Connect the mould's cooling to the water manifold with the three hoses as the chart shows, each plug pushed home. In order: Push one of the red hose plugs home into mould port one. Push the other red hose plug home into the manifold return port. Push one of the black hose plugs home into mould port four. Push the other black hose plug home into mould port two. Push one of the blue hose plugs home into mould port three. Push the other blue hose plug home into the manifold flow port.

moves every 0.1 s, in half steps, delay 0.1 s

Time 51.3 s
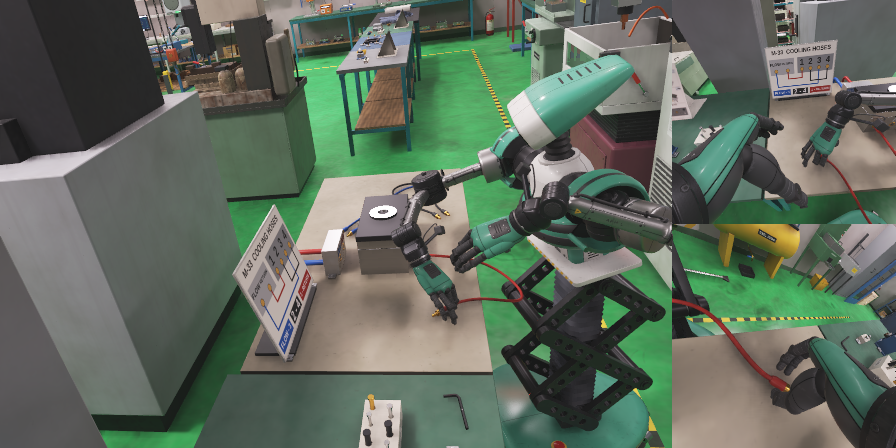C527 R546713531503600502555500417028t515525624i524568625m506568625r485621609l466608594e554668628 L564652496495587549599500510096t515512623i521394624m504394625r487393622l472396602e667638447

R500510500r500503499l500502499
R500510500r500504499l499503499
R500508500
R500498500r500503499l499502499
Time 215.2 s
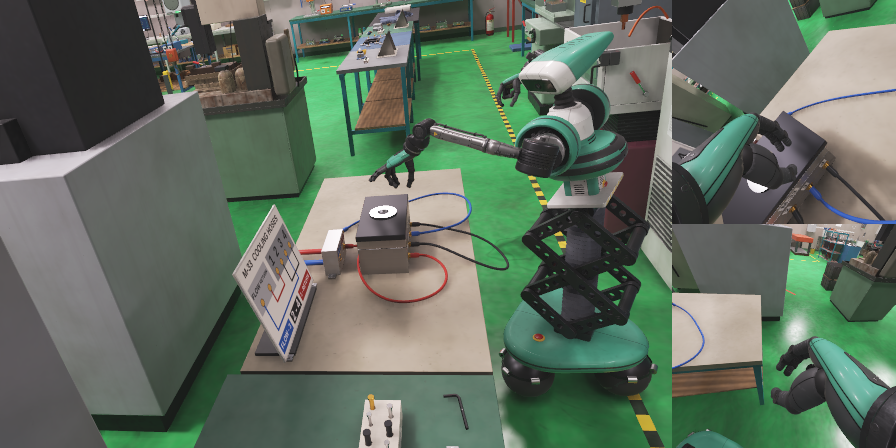C527 R659654784472587459417500556026t515526624i524567625m506567625r490540566l479539560e747678795 L534665639503600501583498445028t515475625i524432625m507432626r482355597l462377585e620635580

L494496507500526506500
L496498505501520504500
L497498503499514502500
hold
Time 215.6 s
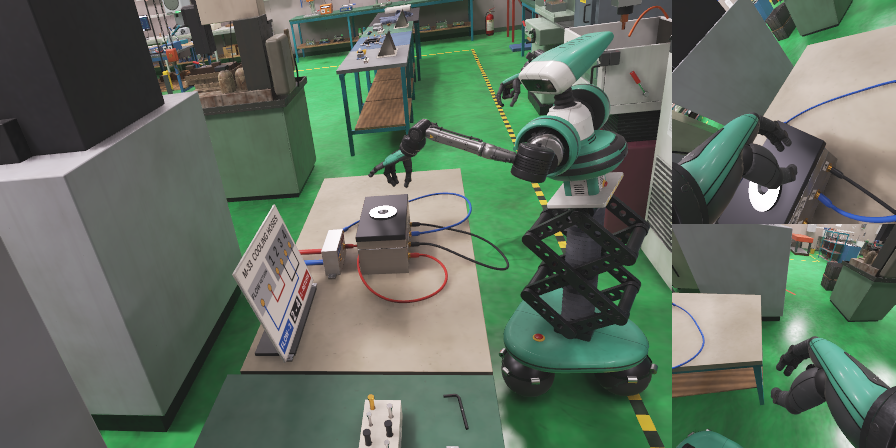C527 R659654784472587459417500556026t515526624i524567625m506567625r490540566l479539560e747678795 L533665640500600500574500432028t515475625i524432625m507432626r482355597l462377585e618638580

L500498500500502500500
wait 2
L500500500
L499500502
L501500504 B500501501
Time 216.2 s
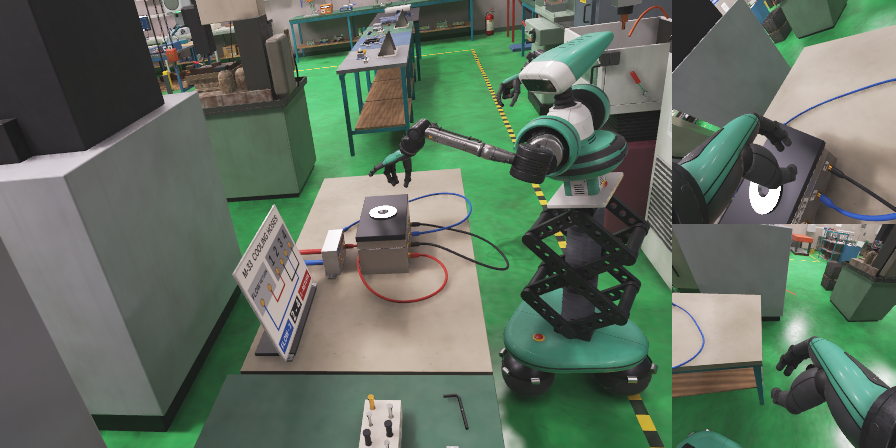C527 R659654784472587459417500556026t515526624i524567625m506567625r490540566l479539560e747678795 L533665640500600500573500432028t515475625i524432625m507432626r482355597l462377585e618638580

L504500507 B500503502
L504500509500502500500 B501504503
L503500511 B501504503
L504500516 B501504504
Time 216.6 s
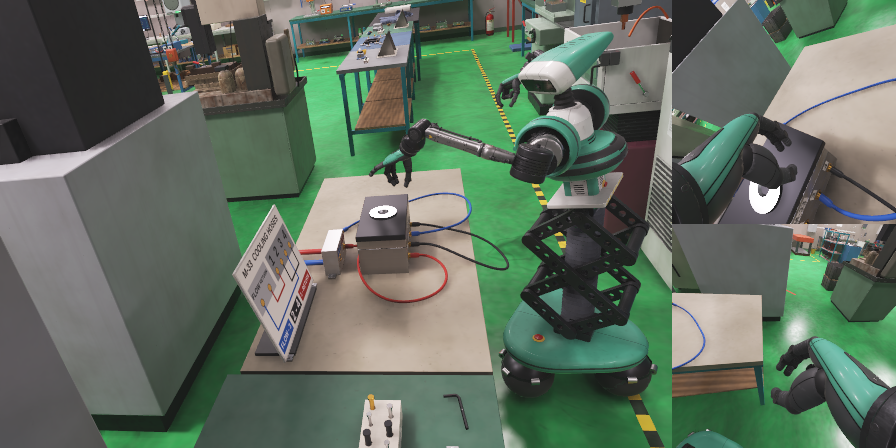C527 R657653783472587459417500556026t515526624i524567625m506567625r490540566l479539560e745678795 L533665640500600500573500432028t515475625i524432625m507432626r482355597l462377585e617638579

L507498521500502500500 B501505504
L508498521 B501506505
L508500523500502500500 B501508505
L508500523500502500500 B501508506
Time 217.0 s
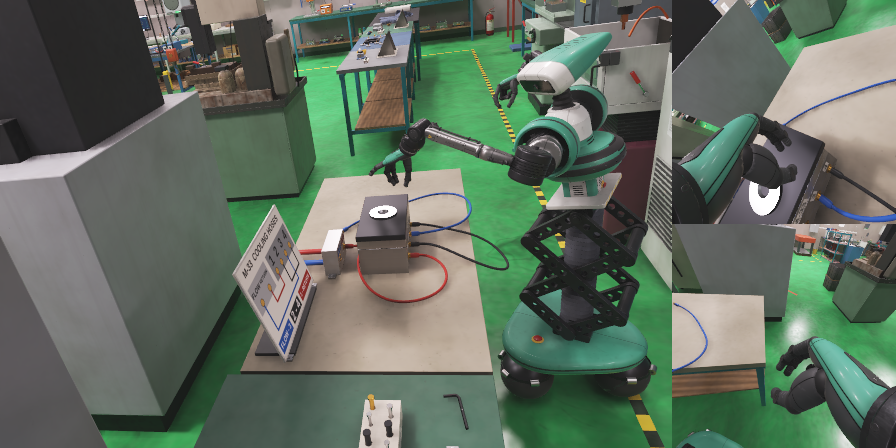C527 R654654781473587458416500555026t515526624i524567625m506567625r490540566l479539560e741678793 L533665641500600500573500432028t515475625i524432625m507432626r482355597l462377585e615639577

L506500527500504500500 B502509507
L510500530 B502509508
L510500535500504500500 B502510508
L512500535 B501511508
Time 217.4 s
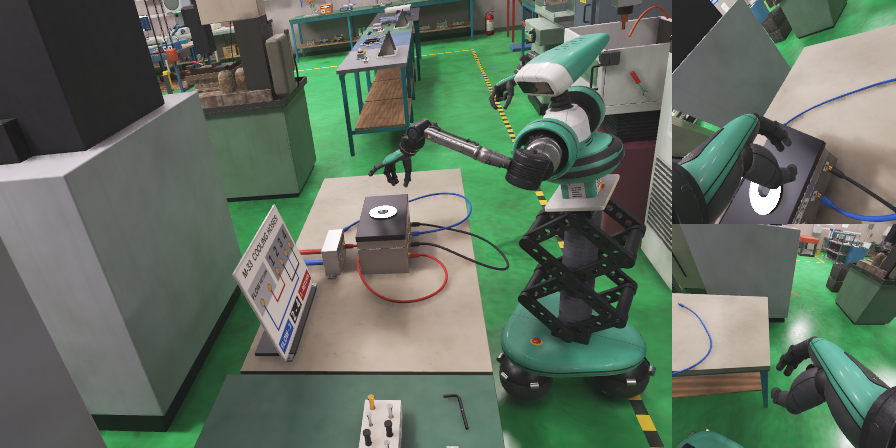C527 R649654778474587458415500553026t515526624i524567625m506567625r490540566l479539560e736678792 L533665641500600500573500432028t515475625i524432625m507432626r482355597l462377585e612640573

L514498536500504500500 B502512509
L513500536502504501500 B502512509
L512500540503504499500 B502513510
L514500545501504498500 B502514510
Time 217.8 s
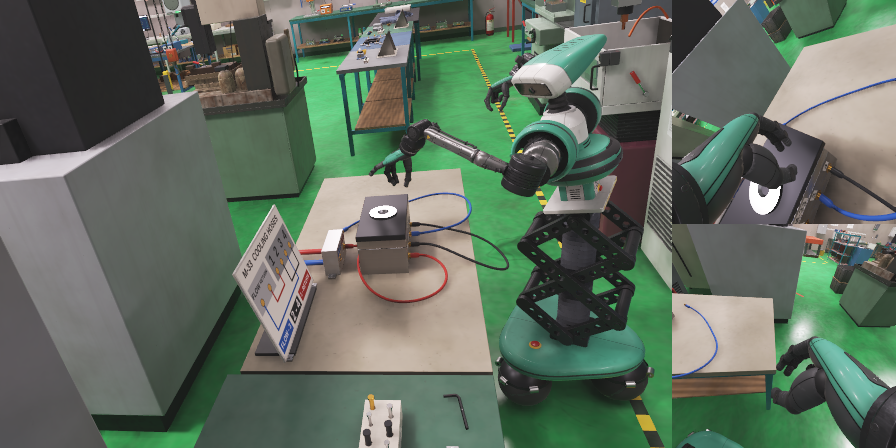C527 R643653773475587457414500551026t515526624i524567625m506567625r490540566l479539560e729678789 L533665641500600500573501432028t515475625i524432625m507432626r482355597l462377585e608642569

L516500544500504500500 B503514511
L516500544500506500500 B503514511
L516500549500506500500 B502515512
L515500551500506500500 B502516512
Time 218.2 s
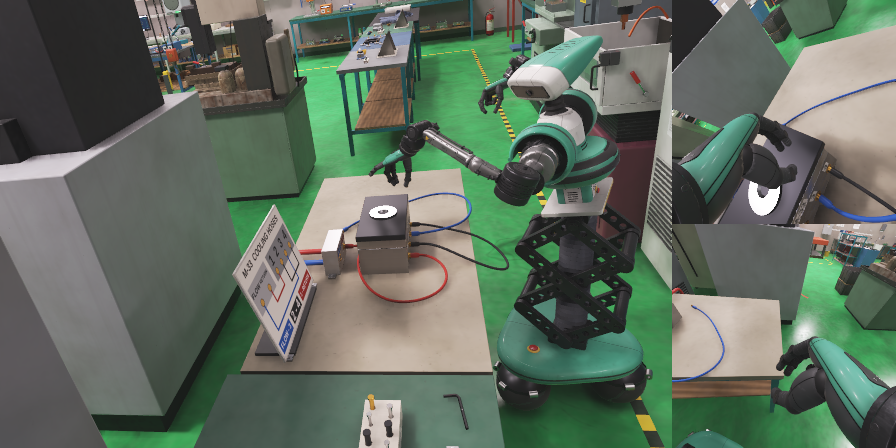C527 R636654767476587456412500548026t515526624i524567625m506567625r490540566l479539560e721678786 L533665641500600500573500431028t515475625i524432625m507432626r482355597l462377585e600648564

L517500550500504500500 B503516512
L517500550500504500500 B503516512
L517500553500506500500e455548535 B502516513
L519498554500506500500e456546538 B502517513
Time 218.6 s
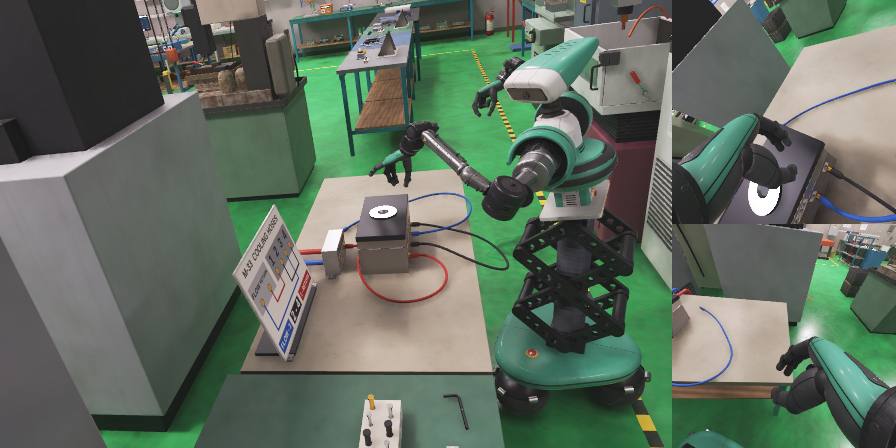C527 R628654760478587455411500545026t515526624i524567625m506567625r490540566l479539560e712678782 L532665641500600500573500432028t515475625i524432625m507432626r482355597l462377585e591656562

L521500553501506498500e459540539 B503517513
L519498555500506500500 B503518513
L518500557500506500500 B503518513
L517500557500506500500 B503518513
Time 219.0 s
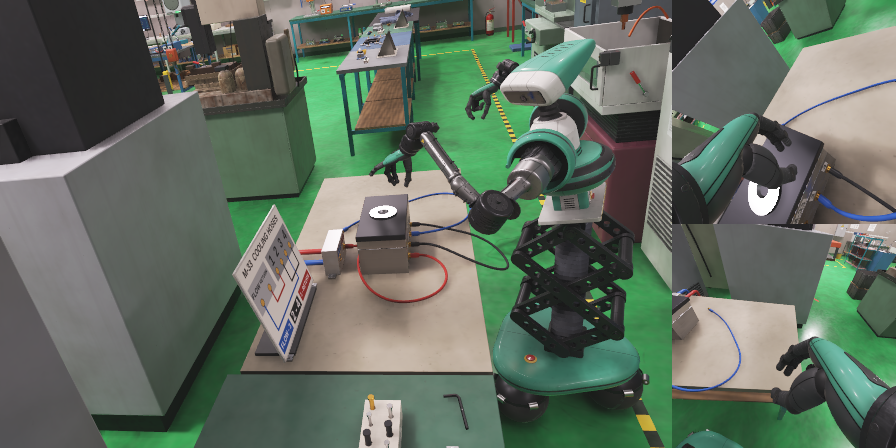C527 R619654752479587455409500541026t515526624i524567625m506567625r490540566l479539560e703678777 L533665641500600500573500431028t515475625i524432625m507432626r482355597l462377585e581664561

L520500556500506500500 B503517514
L521498557500506500500 B503517514
L521498556500506500500 B503518514
L521500556500506500500 B503518513
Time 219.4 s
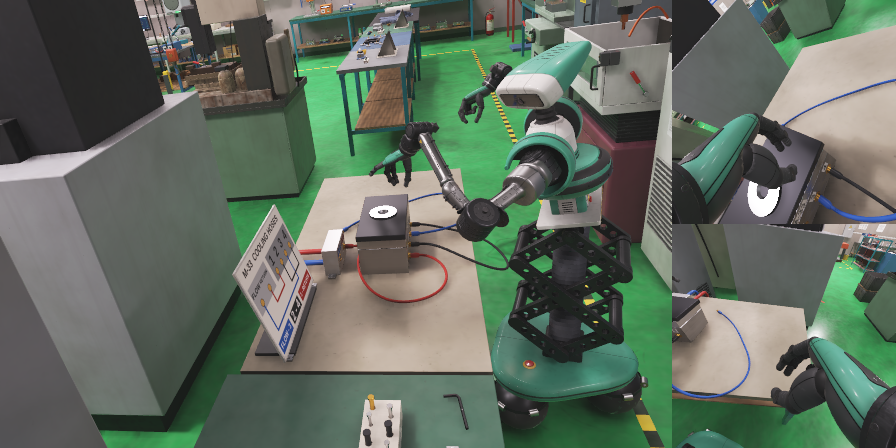C527 R611654744481587454407500538026t515526624i524567625m506567625r490540566l479539560e694678772 L533665641500600500573500431028t515475625i524432625m507432626r482355597l462377585e574667560

L518500555500506500500 B503518513
L518498555500506500500 B503517513
L520498555500506500500 B503517513
L520500553500504500500 B503517513
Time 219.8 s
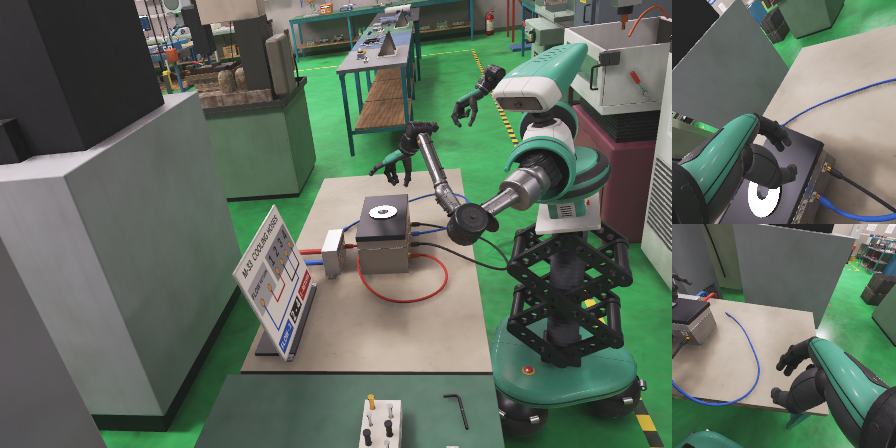C527 R603654735483587453406500534026t515526624i524567625m506567625r490540566l479539560e685678767 L532665641500600500572500431028t515475625i524432625m507432626r482355597l462377585e567668560

L518500552500504500500 B502517513
L516500551500506500500 B502517513
L518498551500506500500 B503516513
L519498549502504501500 B503516512
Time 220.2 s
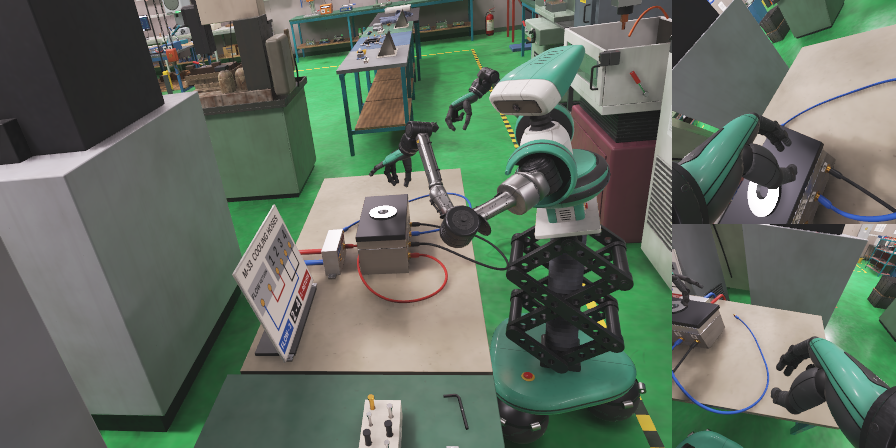C527 R596653726485587453405500530026t515526624i524567625m506567625r490540566l479539560e676678761 L532665641500600500572500431028t515475625i524432625m507432626r482355597l462377585e562668559

L518500550502504501500 B502515512
L517500547500506500500 B502515511
L516498544500506500500 B503514511
L516498544500504500500 B503514511
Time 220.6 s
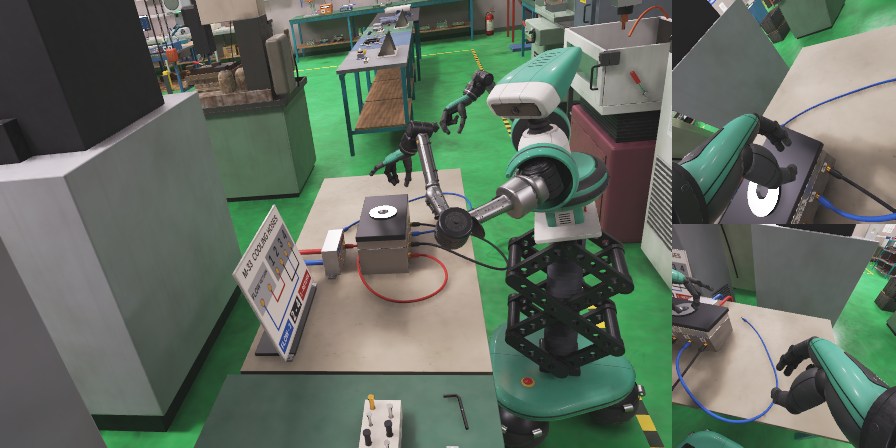C527 R590654718486587452404500527026t515526624i524567625m506567625r490540566l479539560e669678756 L533665641500600500572500431028t515475625i524432625m507432626r482355597l462377585e558668558

L513500541500504500500 B502513511
L514500539500504500500 B502513510
L515498538502504501500 B502512509
L513498537 B502512508
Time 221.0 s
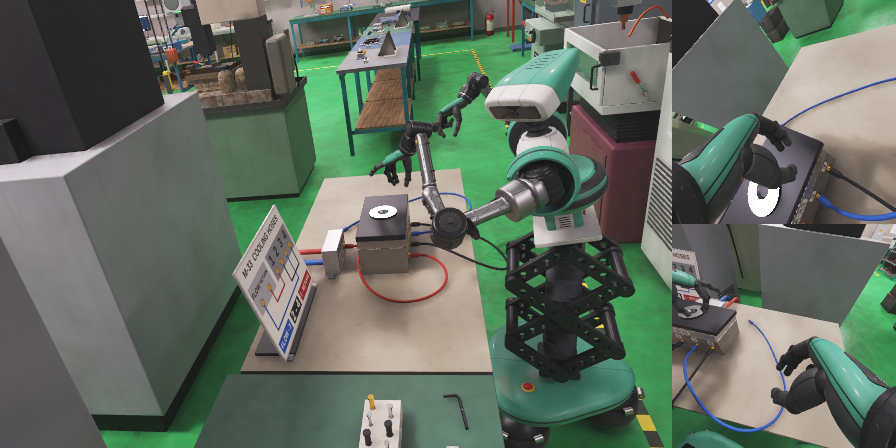C527 R585654711488587452403500524026t515526624i524567625m506567625r490540566l479539560e663678751 L532665641500600500573500431028t515475625i524432625m507432626r482355597l462377585e555668557

L512502534500502500500 B502511508
L512500531500504500500 B502510508
L510500530500504500500 B501509508
L509498527 B501509507
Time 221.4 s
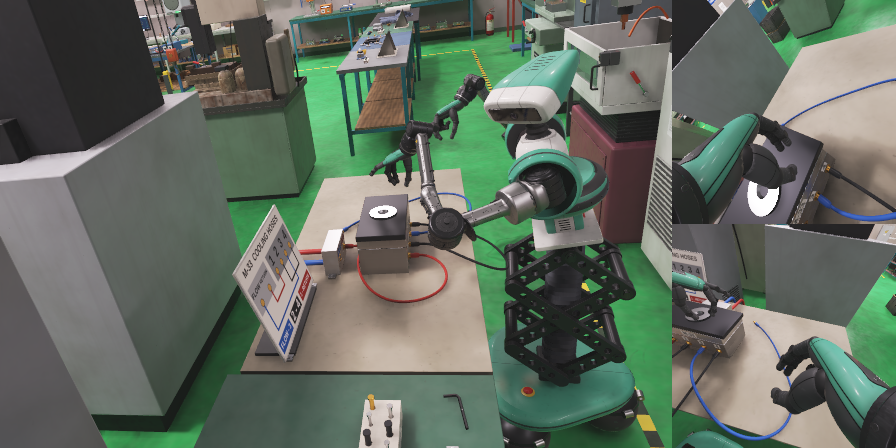C527 R581654705489587451402500522026t515526624i524567625m506567625r490540566l479539560e658678747 L532665641500600500573500431028t515475625i524432625m507432626r482355597l462377585e554667556

L511498526500502500500 B501508506
L508500522500502500500 B501507505
L507500521500502500500 B501506505
L506498518500502500500 B502506504
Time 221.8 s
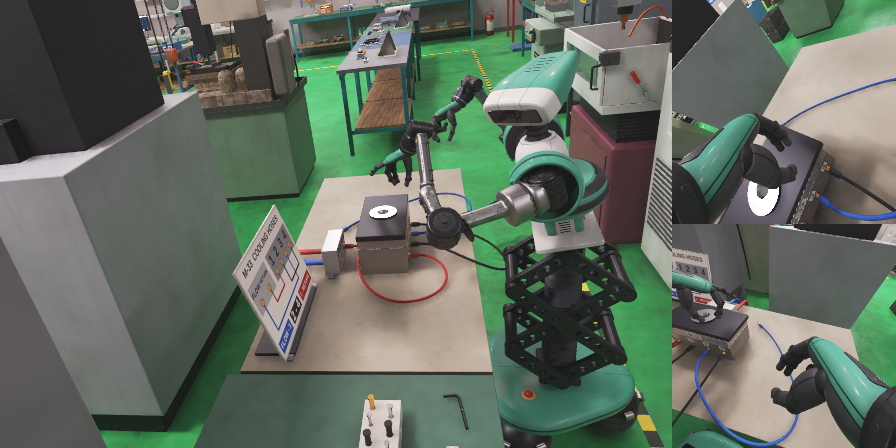C527 R578654701490587451402500520026t515526624i524567625m506567625r490540566l479539560e655678745 L533665641500600500573500431028t515475625i524432625m507432626r482355597l462377585e553666556

L504498514 B501505504
L504500511 B501504503
L504500508502502501500 B500503502
L504498508 B500502501
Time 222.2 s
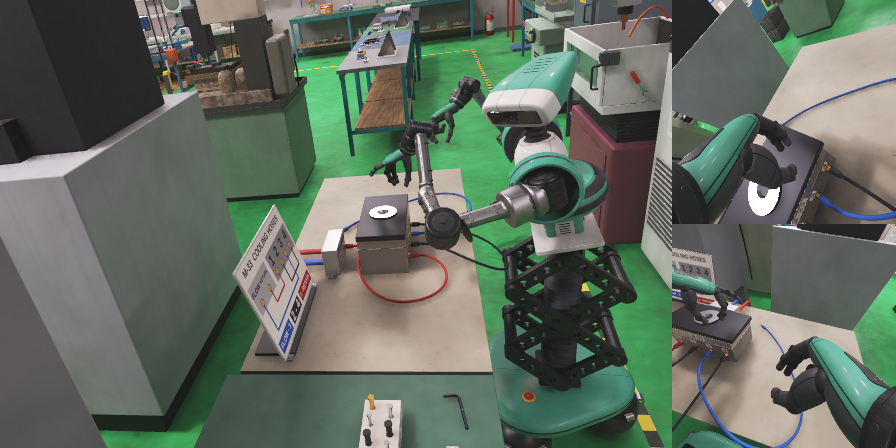C527 R576654698490587451402500519026t515526624i524567625m506567625r490540566l479539560e653678743 L532665640500600500573500432028t515475625i524432625m507432626r482355597l462377585e552666555

hold
hold
hold
hold
